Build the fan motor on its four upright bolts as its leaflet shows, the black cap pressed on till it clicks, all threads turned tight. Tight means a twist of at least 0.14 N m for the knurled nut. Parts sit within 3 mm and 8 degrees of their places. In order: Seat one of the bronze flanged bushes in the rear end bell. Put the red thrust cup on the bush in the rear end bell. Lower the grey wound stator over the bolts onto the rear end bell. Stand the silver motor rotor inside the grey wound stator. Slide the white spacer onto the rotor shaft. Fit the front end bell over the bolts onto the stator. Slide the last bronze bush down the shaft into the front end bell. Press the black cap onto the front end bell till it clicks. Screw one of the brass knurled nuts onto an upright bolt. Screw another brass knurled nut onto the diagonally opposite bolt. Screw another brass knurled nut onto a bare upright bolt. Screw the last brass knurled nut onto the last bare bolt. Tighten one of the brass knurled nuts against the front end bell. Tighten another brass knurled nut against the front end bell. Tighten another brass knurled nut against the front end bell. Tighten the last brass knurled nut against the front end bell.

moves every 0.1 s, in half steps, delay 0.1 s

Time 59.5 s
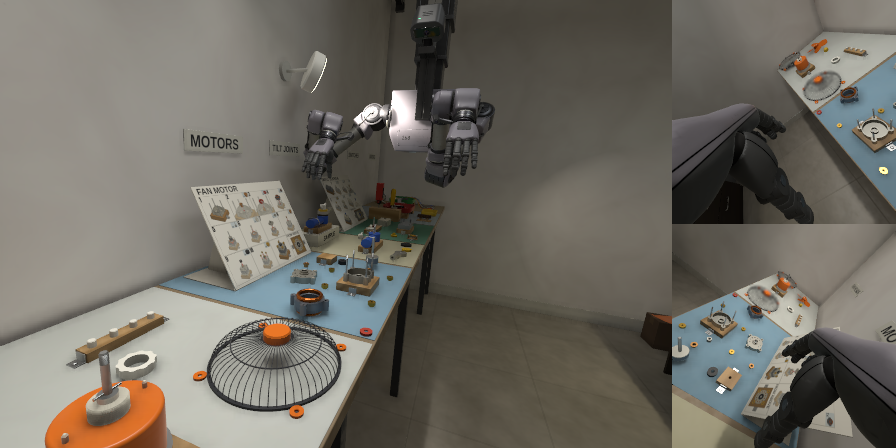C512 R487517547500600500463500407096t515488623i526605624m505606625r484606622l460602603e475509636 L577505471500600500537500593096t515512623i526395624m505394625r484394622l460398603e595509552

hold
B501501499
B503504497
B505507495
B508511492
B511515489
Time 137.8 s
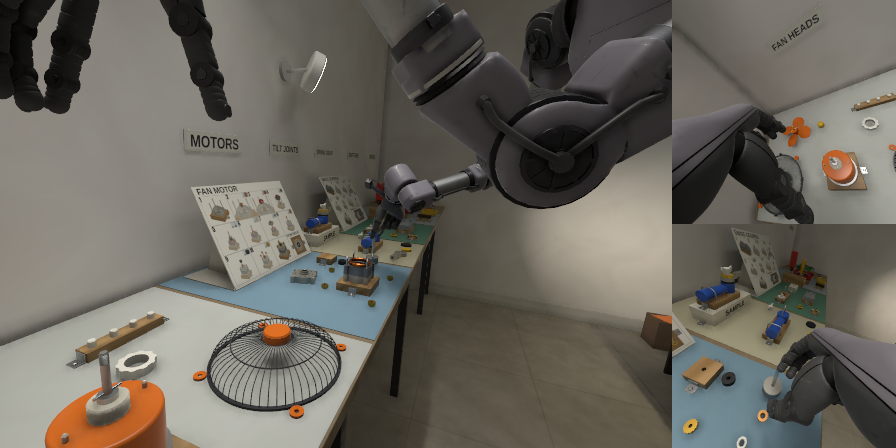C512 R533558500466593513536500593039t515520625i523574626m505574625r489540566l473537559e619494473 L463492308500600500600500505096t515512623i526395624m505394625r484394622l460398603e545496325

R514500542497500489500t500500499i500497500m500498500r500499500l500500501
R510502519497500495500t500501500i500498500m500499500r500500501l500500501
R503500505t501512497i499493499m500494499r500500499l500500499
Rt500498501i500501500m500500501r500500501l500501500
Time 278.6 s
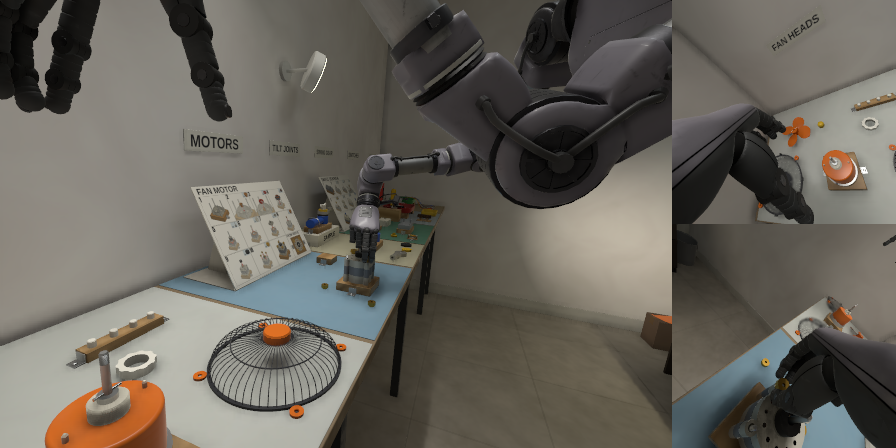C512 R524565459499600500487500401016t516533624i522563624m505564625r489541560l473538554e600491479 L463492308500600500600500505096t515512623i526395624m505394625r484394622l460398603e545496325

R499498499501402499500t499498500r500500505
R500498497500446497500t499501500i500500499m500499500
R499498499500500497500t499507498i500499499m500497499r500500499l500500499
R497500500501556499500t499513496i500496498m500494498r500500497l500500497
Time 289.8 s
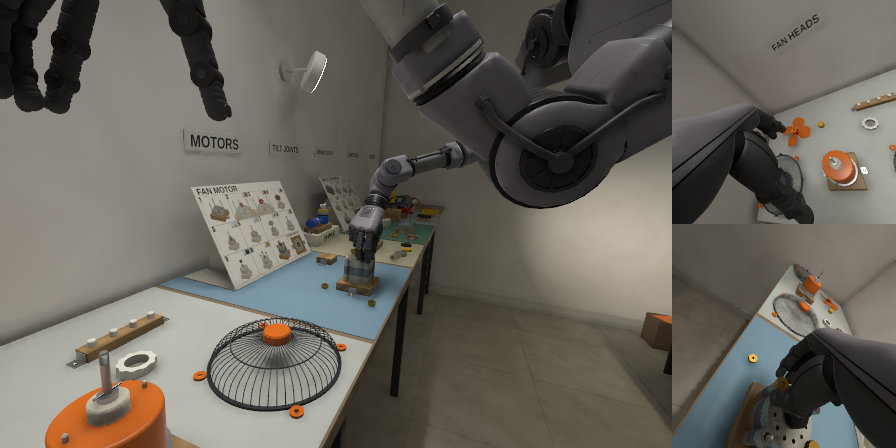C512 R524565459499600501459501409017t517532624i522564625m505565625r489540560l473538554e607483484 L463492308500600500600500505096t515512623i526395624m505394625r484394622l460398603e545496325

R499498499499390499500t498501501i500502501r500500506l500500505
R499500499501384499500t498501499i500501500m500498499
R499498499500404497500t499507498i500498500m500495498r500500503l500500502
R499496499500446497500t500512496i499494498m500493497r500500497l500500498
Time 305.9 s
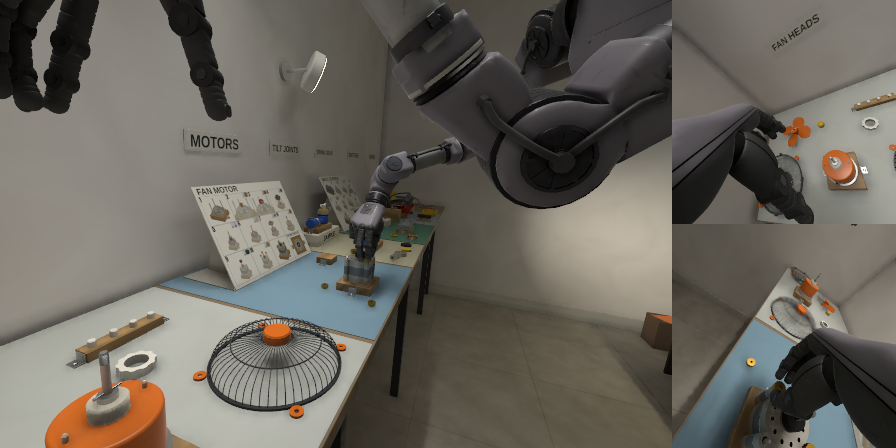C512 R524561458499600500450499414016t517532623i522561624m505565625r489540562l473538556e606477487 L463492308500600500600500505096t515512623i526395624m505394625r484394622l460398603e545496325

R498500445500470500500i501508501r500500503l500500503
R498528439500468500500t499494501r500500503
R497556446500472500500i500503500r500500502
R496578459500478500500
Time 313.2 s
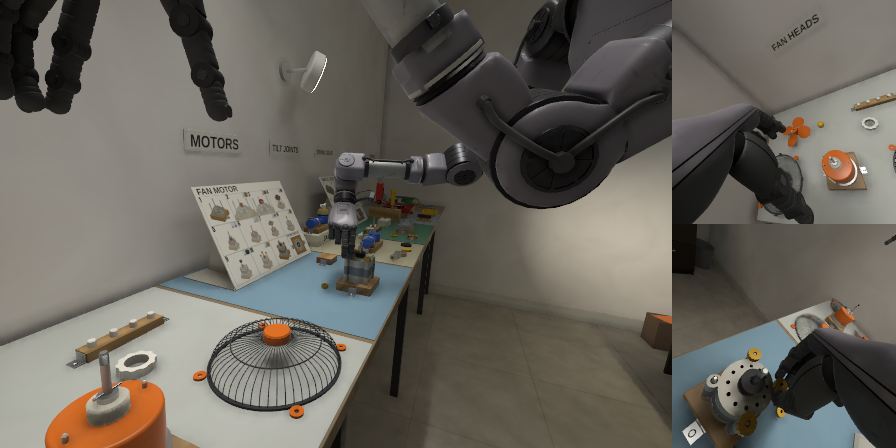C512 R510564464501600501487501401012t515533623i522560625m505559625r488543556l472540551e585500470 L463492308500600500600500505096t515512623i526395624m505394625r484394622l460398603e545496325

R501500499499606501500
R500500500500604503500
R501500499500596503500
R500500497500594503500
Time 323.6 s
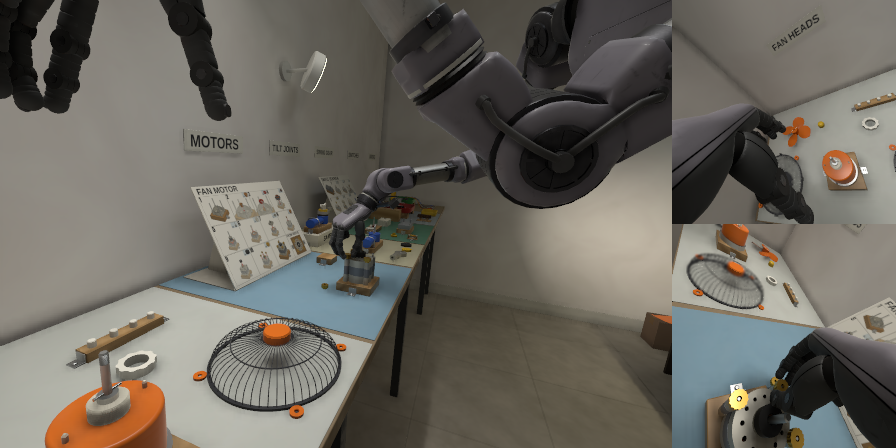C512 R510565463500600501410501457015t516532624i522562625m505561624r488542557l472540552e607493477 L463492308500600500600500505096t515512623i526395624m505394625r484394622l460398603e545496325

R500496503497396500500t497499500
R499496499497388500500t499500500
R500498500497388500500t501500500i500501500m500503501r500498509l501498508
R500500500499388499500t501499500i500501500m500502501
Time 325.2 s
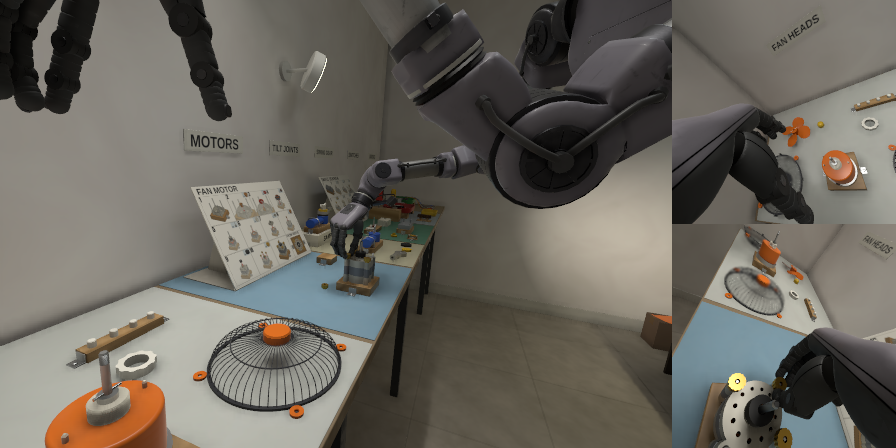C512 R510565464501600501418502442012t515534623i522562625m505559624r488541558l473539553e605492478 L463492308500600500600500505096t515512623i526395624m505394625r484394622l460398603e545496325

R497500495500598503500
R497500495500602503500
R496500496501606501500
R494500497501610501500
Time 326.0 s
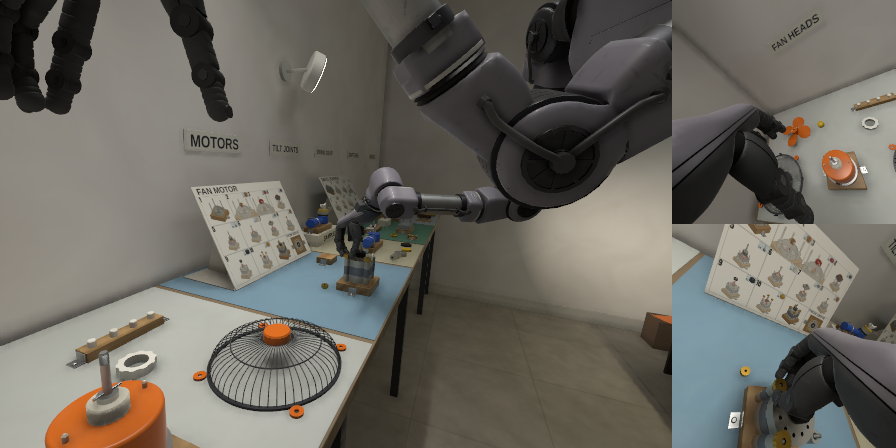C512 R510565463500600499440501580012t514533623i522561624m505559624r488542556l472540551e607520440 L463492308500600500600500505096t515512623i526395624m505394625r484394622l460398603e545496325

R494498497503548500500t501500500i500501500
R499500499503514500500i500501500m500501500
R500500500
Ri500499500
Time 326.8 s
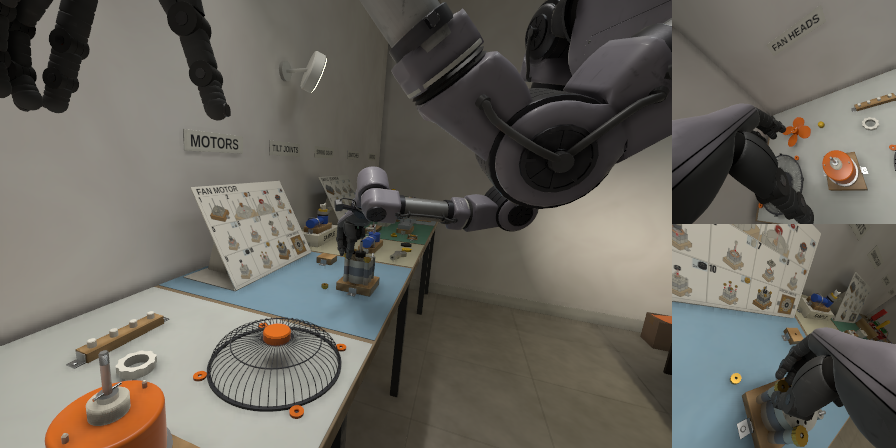C512 R509564463500600500458500591016t514531624i522562624m505562624r488542556l472540551e601522434 L463492308500600500600500505096t515512623i526395624m505394625r484394622l460398603e545496325

R503498500499388501500m500499500
R501498501499386501500
R501498501497392500500t499502500
R500498500497398500500
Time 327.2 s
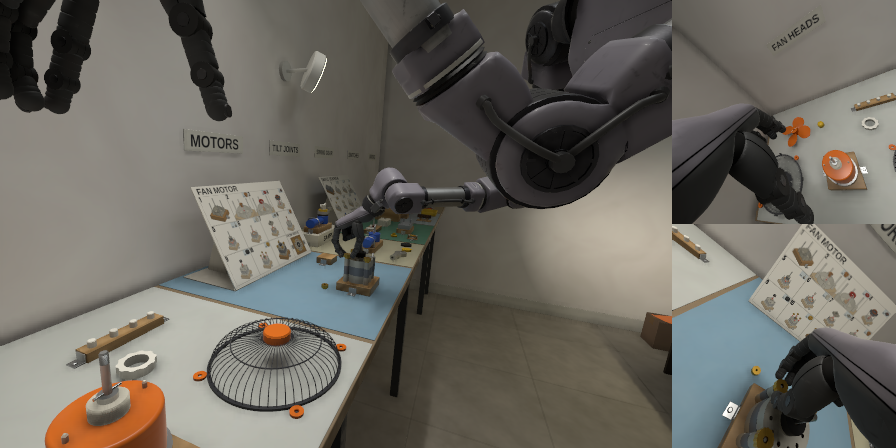C512 R509565463501600501408500540016t514531623i522562624m505561624r488542556l472540551e614510457 L463492308500600500600500505096t515512623i526395624m505394625r484394622l460398603e545496325

R500498500497404500500t499502500
R500500503497406500500
R500500503497408500500
R500498506499402501500t498502499
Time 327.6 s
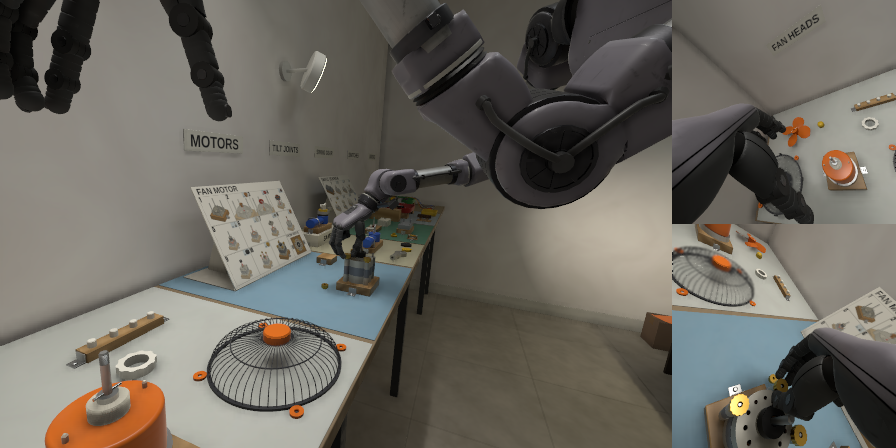C512 R510565463501600501409501459015t515532624i522562624m505561624r488542556l472540551e609494475 L463492308500600500600500505096t515512623i526395624m505394625r484394622l460398603e545496325

R500498506497396500500
R500498500497390500500
R500498497497388500500t501498501i500501500m500502501r500499502l500499502
R500498500499388499500t502503500i500499500m500500501r500498510l501498508
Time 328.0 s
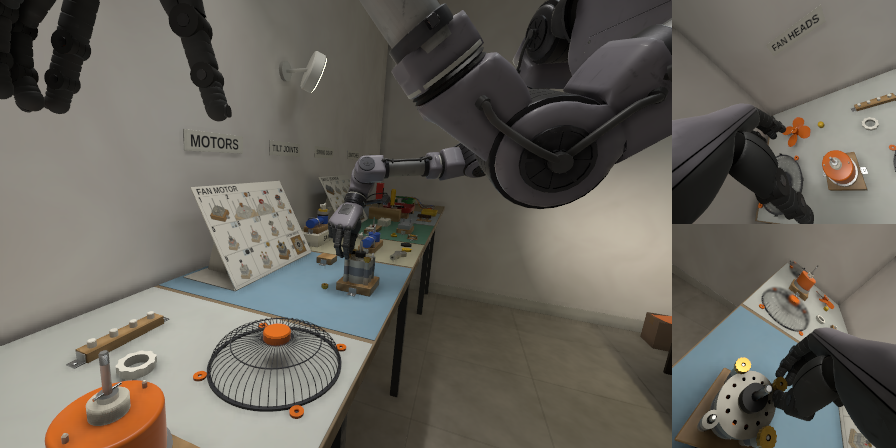C512 R510565464499600501462501407015t513533623i522563625m505561624r488542556l472540551e593496474 L463492308500600500600500505096t515512623i526395624m505394625r484394622l460398603e545496325

R499498499500386497500t502508498i500496499m500497499r500499507l500498505
R499498499500414497500t502513496i499493498m500494497r500501501l500500501
R500496497500462497500m500495498r500500497
R501498499500518497500r500500497l500500498
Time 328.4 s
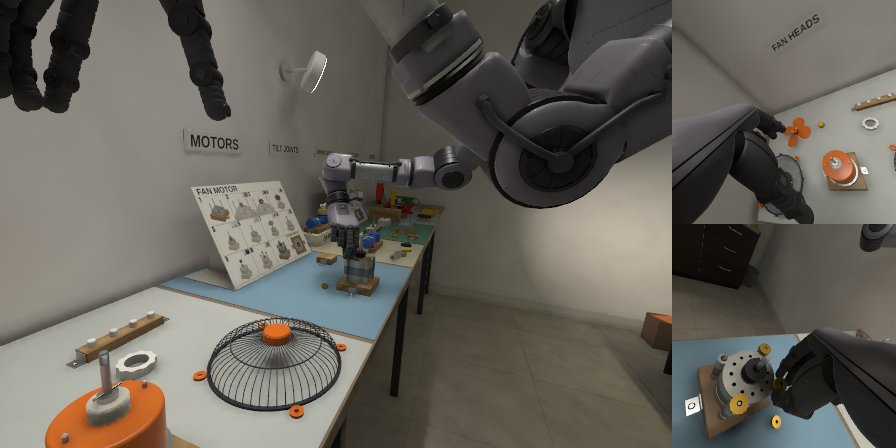C512 R509565464499600499535500407013t515534623i522563625m505560624r489541563l473538556e572504461 L463492308500600500600500505096t515512623i526395624m505394625r484394622l460398603e545496325

R501500499501572499500r500501497l500501498
R501500499501602499500r500501497l500501498
R503498497499612499500l500501498
R500498497497612500500r500501498l500501498
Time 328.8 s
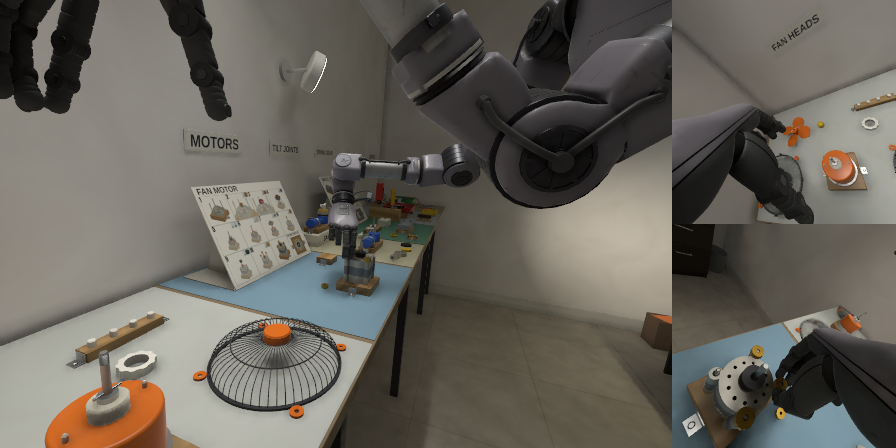C512 R510565464500600501496501400012t515534623i522562625m505560624r488542558l473539553e583501468 L463492308500600500600500505096t515512623i526395624m505394625r484394622l460398603e545496325

R500500497499610501500
R500500497499606501500
R500500497499598501500
R498498496500596503500
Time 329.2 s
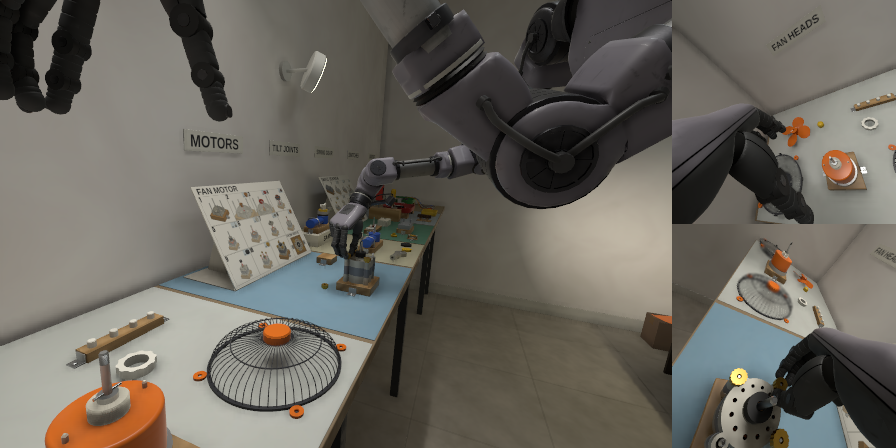C512 R510565464501600500425501434012t515534623i522562625m505560624r488543556l472540552e603492478 L463492308500600500600500505096t515512623i526395624m505394625r484394622l460398603e545496325

R497498495500596503500
R496500496500596503500
R494498497501602501500
R494498497501610501500
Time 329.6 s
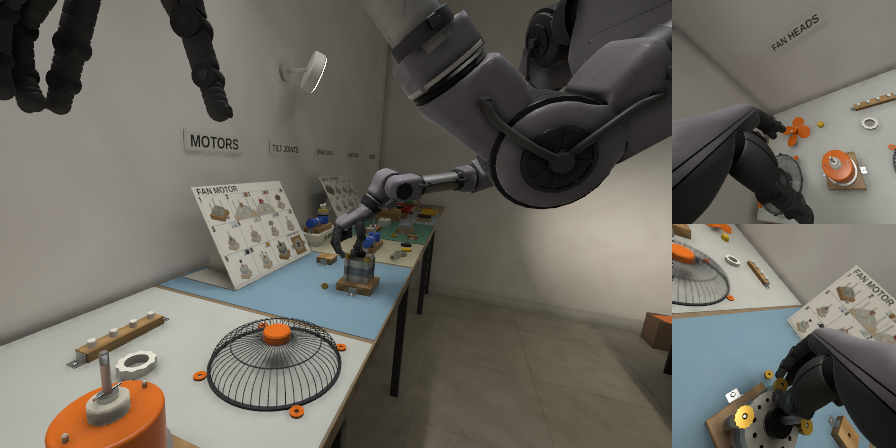C512 R510565463501600499400501499012t514534623i522562624m505560624r488543556l472540552e614501468 L463492308500600500600500505096t515512623i526395624m505394625r484394622l460398603e545496325

R494498500501616501500
R494498500503614500500t502511497i500496499l500500499
R494498500504612498500t501505499i500499500m500499500
R494498500503612500500t500500499i500501500m500501500l500500501
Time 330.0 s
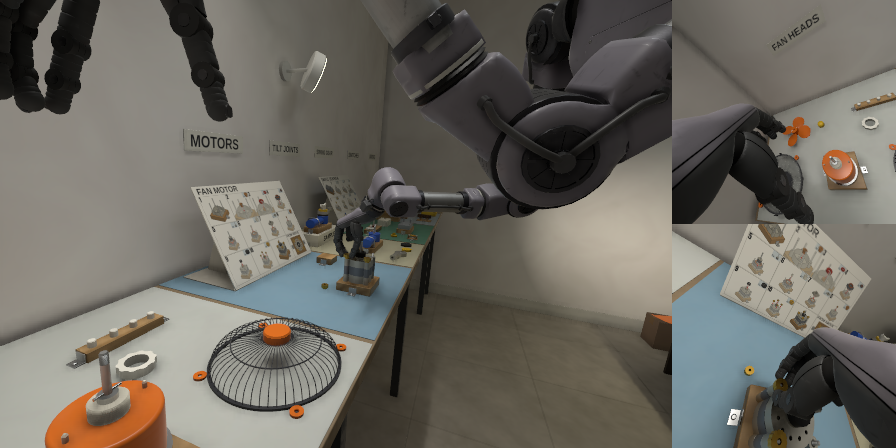C512 R510565463500600498430501572012t514533623i522561624m505560624r488543556l472540551e609518444 L463492308500600500600500505096t515512623i526395624m505394625r484394622l460398603e545496325

R494498500503576500500t500500499l500500501
R497498500t501500500i500501500m500501500
R501500501501470499500
R501500501501420499500i500499500
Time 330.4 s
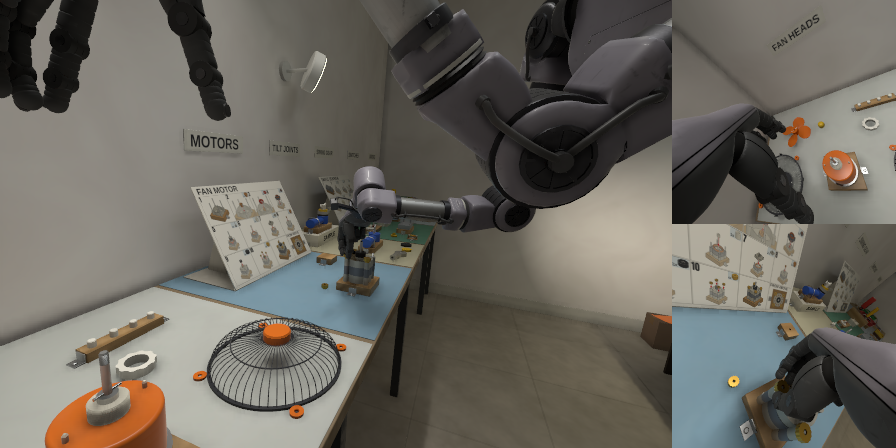C512 R509564463499600500478500597016t513531623i522562624m505562625r488543556l472540552e597523431 L463492308500600500600500505096t515512623i526395624m505394625r484394622l460398603e545496325

R504500501501394499500
R503500500500388500500
R501498501499388501500t499502499
R501498501499386501500
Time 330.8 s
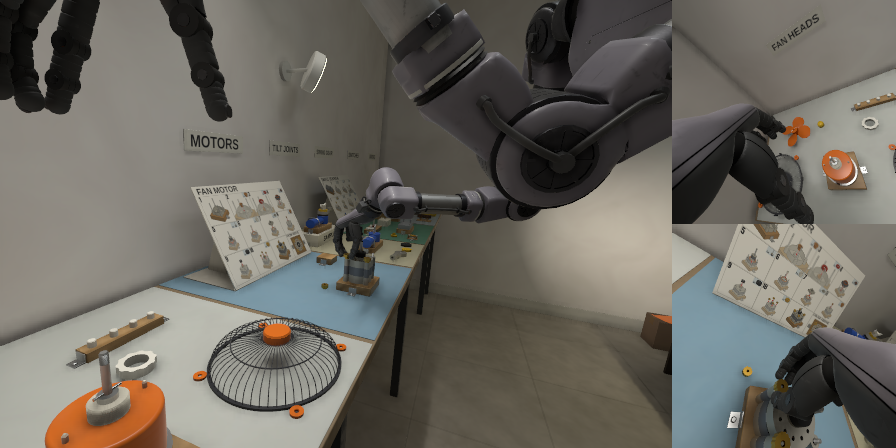C512 R509565463501600500421500561016t514531624i522561624m505562625r488543556l472540552e611517446 L463492308500600500600500505096t515512623i526395624m505394625r484394622l460398603e545496325

R501498501499392501500
R501498501499398501500t499502499
R500498503500404500500t500503499
R499498504499406499500
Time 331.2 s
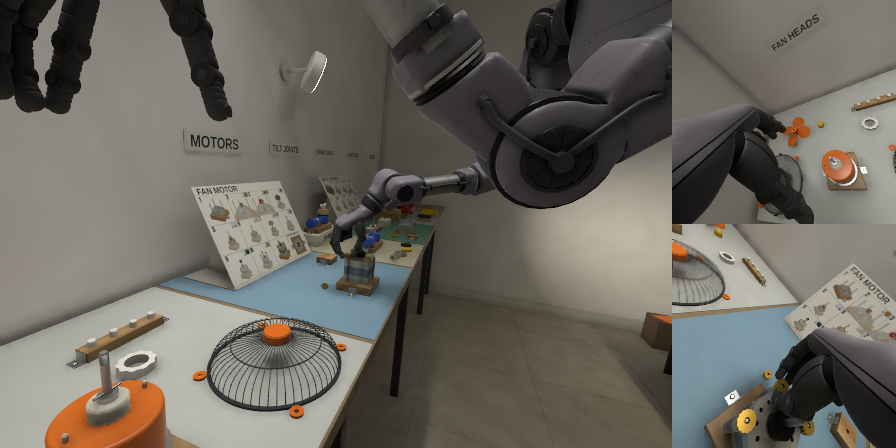C512 R510565463500600500400500494016t514531623i522561624m505562625r488543556l472540552e613499470 L463492308500600500600500505096t515512623i526395624m505394625r484394622l460398603e545496325

R499498504499406499500t499502500
R499498507499400501500
R499498504496394502500
R497498500497390500500t499502500
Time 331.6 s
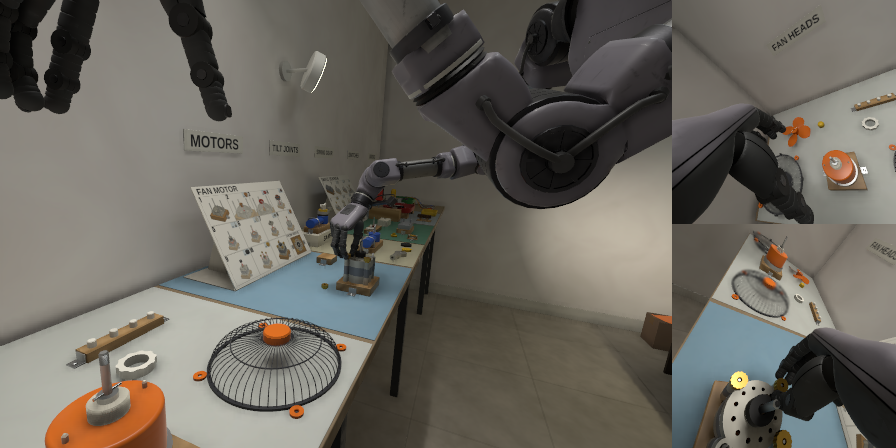C512 R510565464500600502435501424015t514532623i522562625m505562625r488543556l472540552e601493477 L463492308500600500600500505096t515512623i526395624m505394625r484394622l460398603e545496325

R499498499499386499500t501498501i500501501m500499501r500497510l501498508
R500498500499388499500m500501501
R500498500499394499500t502504499i500498499m500498499r500499507l500498505
R499498499500432497500t502511497i499493498m500494498r500501499l500500499
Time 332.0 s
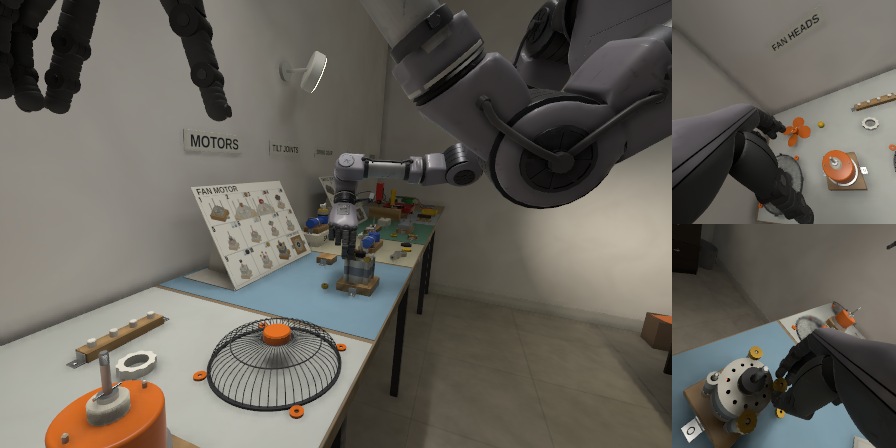C512 R510565464499600500500500400016t514532624i522564625m505562625r489540561l473538556e580502466 L463492308500600500600500505096t515512623i526395624m505394625r484394622l460398603e545496325

R500498497501480496500t502515496i499492498m500492497r500500497
R503500500501540499500m500495498r500500497l500500497
R503500500501586499500t501511497i500495499m500497499r500500497
R503500500499606499500t501512496i500494498r500500497l500500498
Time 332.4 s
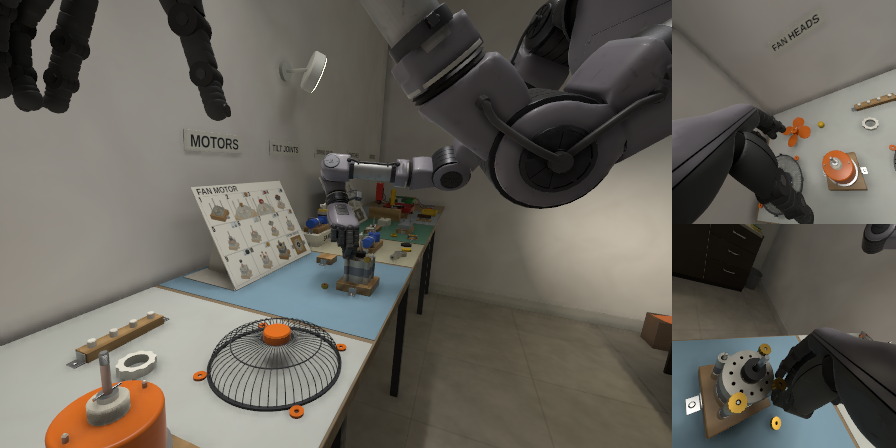C512 R509565464499600500526500403012t515534624i522562625m505559624r489540563l473538557e575503463 L463492308500600500600500505096t515512623i526395624m505394625r484394622l460398603e545496325

R501500499499612501500i499493498m500495498r500500497l500500498
R501500499500610500500r500501497l500501498
R500500497500606500500l500501498
R500500497499602501500
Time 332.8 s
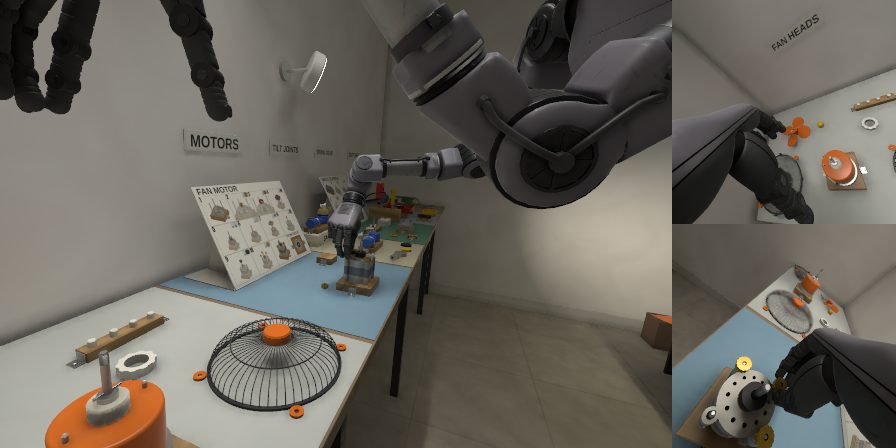C512 R510565464501600501448501414012t514534624i522562625m505560625r488541559l473538554e596495476 L463492308500600500600500505096t515512623i526395624m505394625r484394622l460398603e545496325

R500500497499594504500t502513496r500501498l500501498
R498500496500594503500
R498500496500598503500
R497500497500598503500
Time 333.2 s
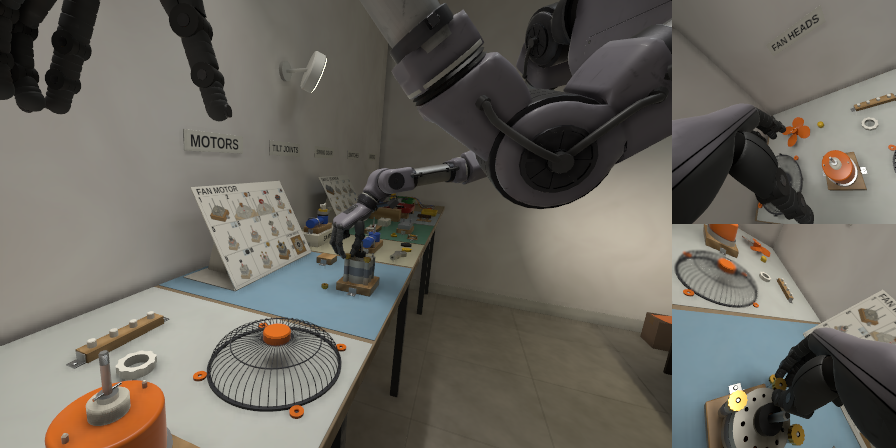C512 R510565464501600500404501471012t514534624i522561625m505559624r488542556l472539552e611496474 L463492308500600500600500505096t515512623i526395624m505394625r484394622l460398603e545496325

R496500496501606501500
R494498497503610500500
R496498499503616500500
R494498500503616500500t502509498i500496499m500497499
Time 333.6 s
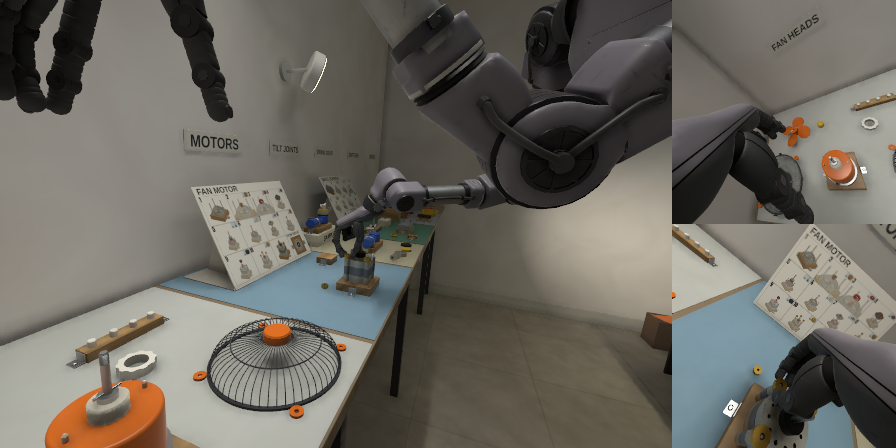C512 R510565463500600499411501545012t514533624i522561625m505559624r488542556l472539551e613512454 L463492308500600500600500505096t515512623i526395624m505394625r484394622l460398603e545496325

R494500500503612500500t500502500i500499500m500499500
R494498500503598500500t500500499i500501500m500501500
R496498499501556499500t501500500
Ri500502500m500501500
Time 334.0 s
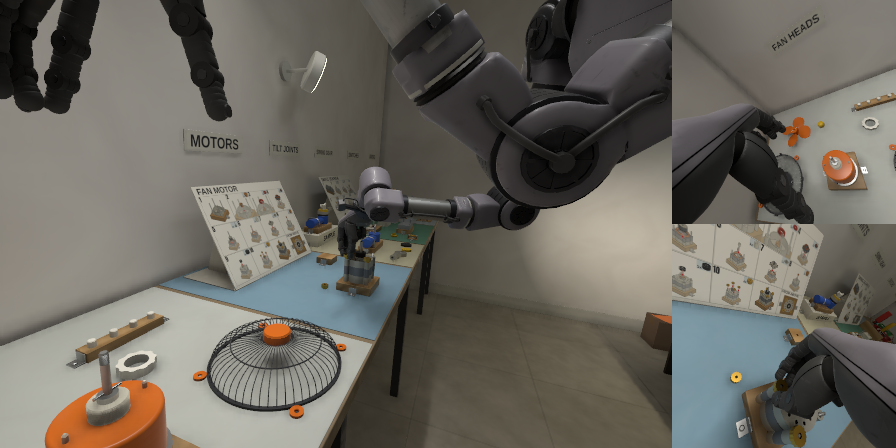C512 R509564463499600499471500596014t513531624i522561625m505560625r488542556l472539551e599523432 L463492308500600500600500505096t515512623i526395624m505394625r484394622l460398603e545496325

Rt501500500i500502500
Rt500500499i500502500m500501499
R500500500501486499500m500501499
R500500500500446500500t500500499i500501500
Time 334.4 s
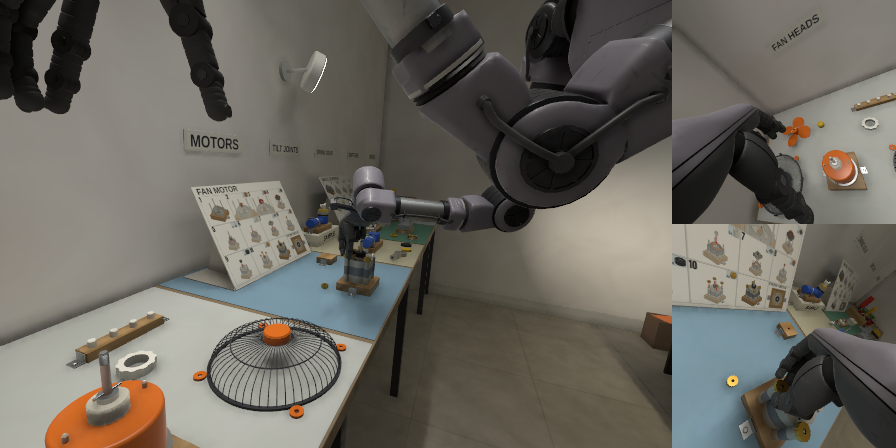C512 R509564463500600500478500598017t514530624i522563625m505562625r488542556l472539551e596523431 L463492308500600500600500505096t515512623i526395624m505394625r484394622l460398603e545496325

R503500500500408500500
R504500501500390500500
R503500500499388501500
R500498500499390501500
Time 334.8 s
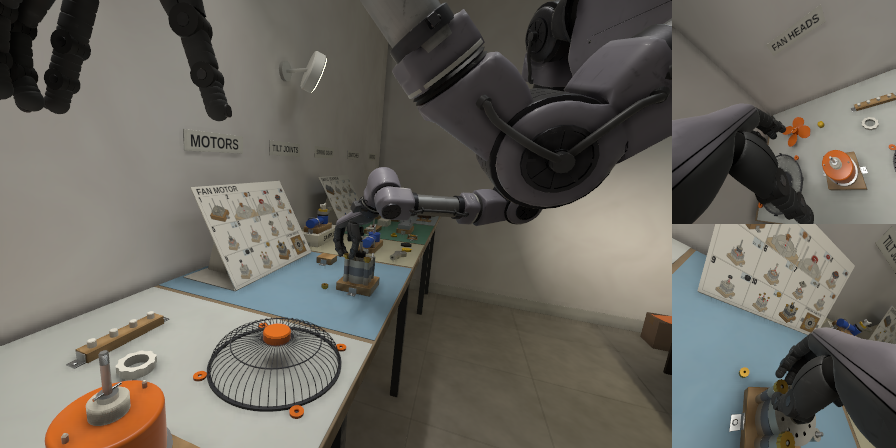C512 R509565463501600500428501570018t514530623i522564625m505562624r488542556l472539551e609518443 L463492308500600500600500505096t515512623i526395624m505394625r484394622l460398603e545496325

R501498501499386501500t500500501
R501498501499396501500
R501498501499402501500
R500498500497406500500t501500500m500501501r500499503l500499502
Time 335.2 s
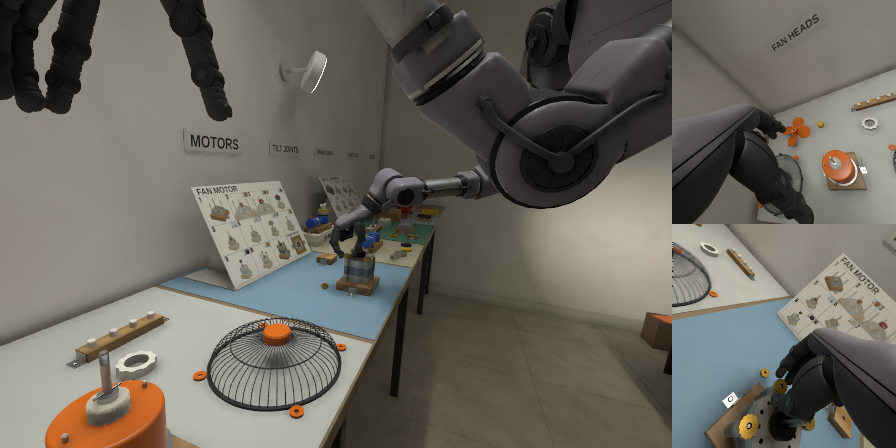C512 R509565463501600501400501496019t514530624i522564625m505562624r488542556l472539551e614502467 L463492308500600500600500505096t515512623i526395624m505394625r484394622l460398603e545496325

R500498503499408499500
R500500506499404499500t499499500
R500500506497398500500
R499496504497392500500t497498500
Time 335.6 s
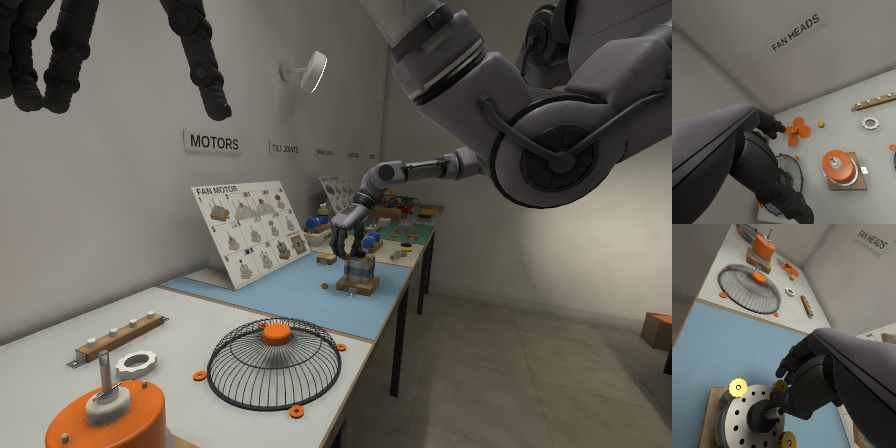C512 R510565463501600501427501432017t516532624i522564625m505563625r488541559l473538553e603493477 L463492308500600500600500505096t515512623i526395624m505394625r484394622l460398603e545496325

R499496499497390500500t499499500r500499502l500500502
R500498497499388499500t501502500m500498500r500499507l500499506
R500498500499386499500t501504500m500496500
R499498499499408499500
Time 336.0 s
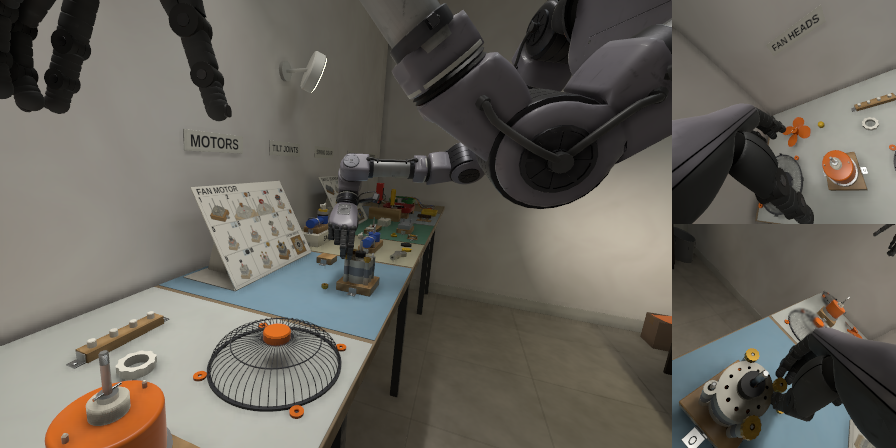C512 R510565464499600500498500400019t514530624i522564625m505563625r489540561l473538556e583501468 L463492308500600500600500505096t515512623i526395624m505394625r484394622l460398603e545496325

R499498499500452497500t500501500i500499500m500500499
R503500500503506497500t501506498i500496499m500499499r500500499l500500499
R503500500501562499500t501511496i500494498m500497498r500500497l500500497
R503500500501598499500t501509497
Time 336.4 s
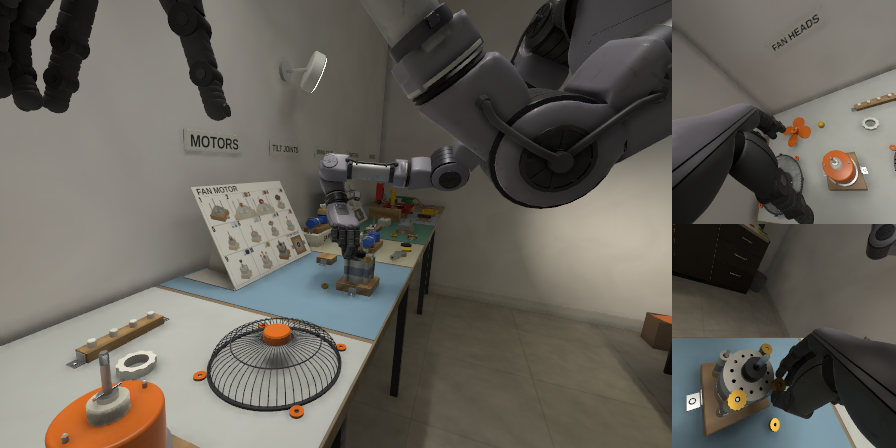C512 R509564464499600500534500406015t515532624i522563625m505561624r489540566l473538559e572504461 L463492308500600500600500505096t515512623i526395624m505394625r484394622l460398603e545496325

R503500500499610499500t502509497r500500497l500500498
R503500497497610500500t503510497i500494498m500496498r500500497l500500498
R503500497499610501500t503511497l500500498
R501500496499604501500m500496499r500500497l500500498
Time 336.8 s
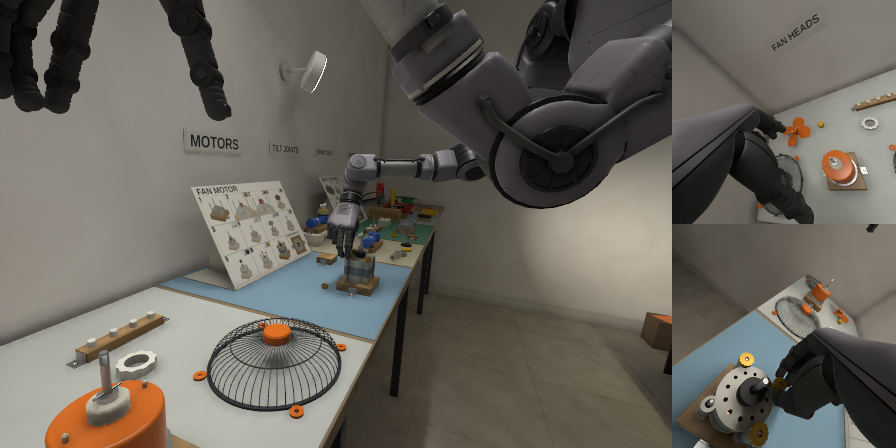C512 R509565464501600501459501409012t514534623i522563624m505560624r489540562l473538556e593496474 L463492308500600500600500505096t515512623i526395624m505394625r484394622l460398603e545496325

R501500496499600501500i499494499l500501498
R500500494499594501500r500501497l500501498
R498498493500594503500
R497500495500596503500t503512496i499493498r500501498l500501498
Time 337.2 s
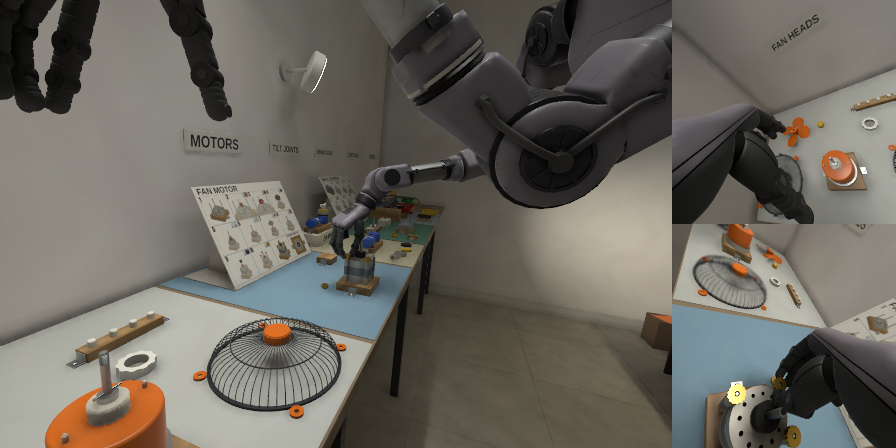C512 R510565464502600500412502453012t514534623i522562625m505559624r489540559l473538554e609494476 L463492308500600500600500505096t515512623i526395624m505394625r484394622l460398603e545496325

R497500495500602503500
R496498496501610501500
R494498497501612501500i500494498r500501499l500501499
R494500497501612501500
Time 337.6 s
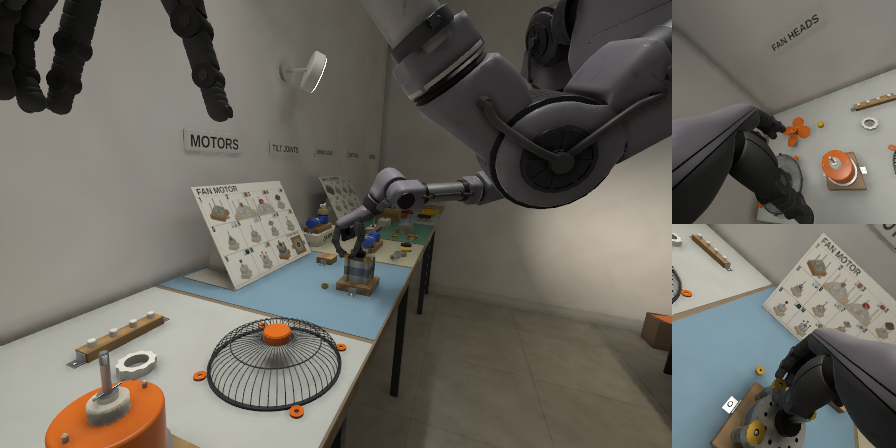C512 R510565464501600499406501535012t514533624i522562625m505559624r488542557l472539551e614510457 L463492308500600500600500505096t515512623i526395624m505394625r484394622l460398603e545496325

R494498497503614500500t502506498i500498499m500498499
R493498499503610500500t500501500i500501500m500501500r500499501l500499501
R493498499503584500500t501500500
R496498499501540499500t501500500i500502500m500501500
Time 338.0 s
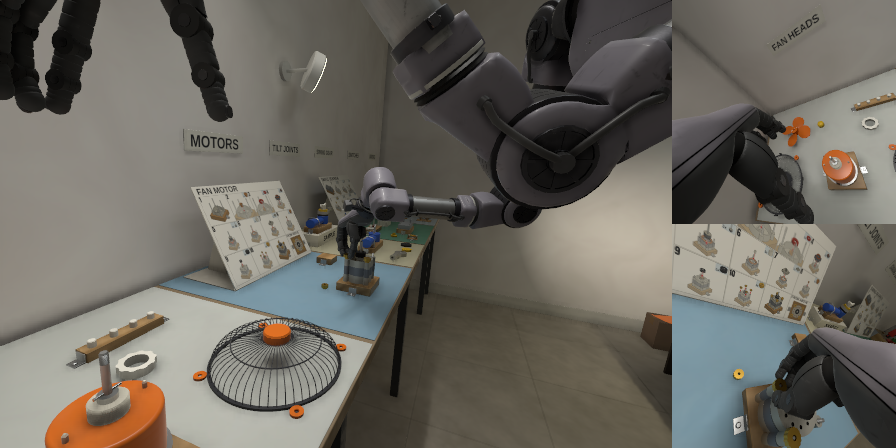C512 R510565463500600499452501588013t514532624i522562625m505559624r488542556l472540551e601522434 L463492308500600500600500505096t515512623i526395624m505394625r484394622l460398603e545496325

R499498501501482499500t501500500m500501500
R500500500500428500500
R503500500500398500500
R503500500500390500500t500501499
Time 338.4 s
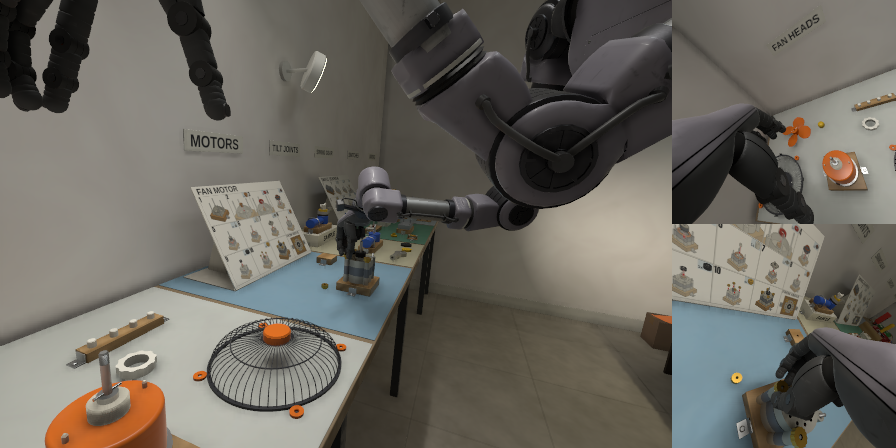C512 R509565463500600500455500589017t514531624i522563625m505562624r488541557l473539552e602522435 L463492308500600500600500505096t515512623i526395624m505394625r484394622l460398603e545496325

R500498500499390501500
R500498500499388501500
R503498503499392501500
R501498501499398501500
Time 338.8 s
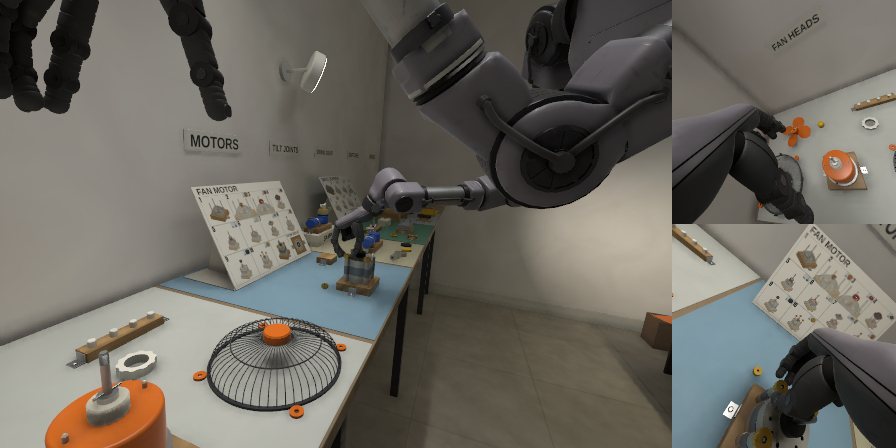C512 R509565463501600500404501527017t514530623i522564625m505562624r488541557l473539552e614509458 L463492308500600500600500505096t515512623i526395624m505394625r484394622l460398603e545496325

R500500503499402501500t499501500
R500500503497406500500
R500498503499408499500
R500498506500400500500
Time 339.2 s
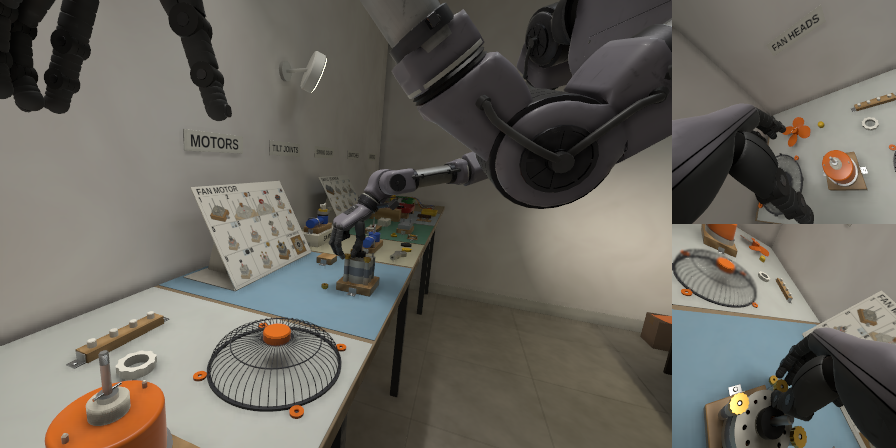C512 R510565463500600500410500456016t516531623i522564625m505562624r488541557l473539552e609494476 L463492308500600500600500505096t515512623i526395624m505394625r484394622l460398603e545496325

R499498507497394500500
R497498500497390500500
R499498499497390500500t501499501i500502501m500501501r500499507l500499506
R500498500499386499500t501502501r500499509l500499508
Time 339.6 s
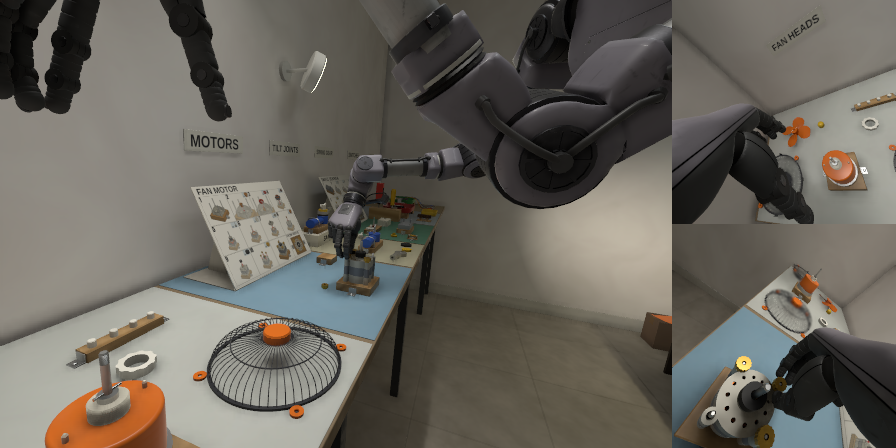C512 R509565464499600501465501406017t513532623i522564625m505562624r488541557l473539552e592497474 L463492308500600500600500505096t515512623i526395624m505394625r484394622l460398603e545496325

R499498499500388497500t502502500i500499500m500499500
R500498497500424497500t502509498i500495499m500495498r500500501l500500501
R500498497500470497500t502514496i499491498m500492497r500500497l500500497
R503500500500530497500l500500497
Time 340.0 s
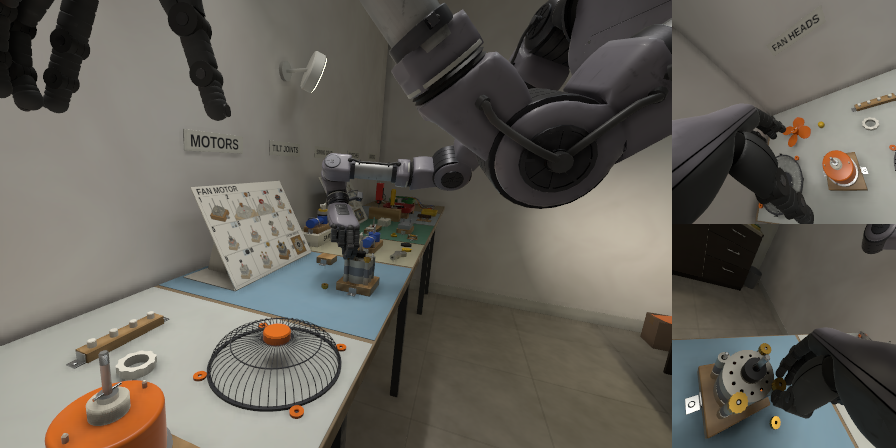C512 R509565464499600499537500407015t515533624i522564625m505561625r489540565l473538559e572504461 L463492308500600500600500505096t515512623i526395624m505394625r484394622l460398603e545496325

R503500500501580499500r500500497l500500498
R504500498501606499500t501514496m500495499r500500497l500500498
R503500497499610499500i499493498l500500498
R501500499497610500500r500501497l500500498
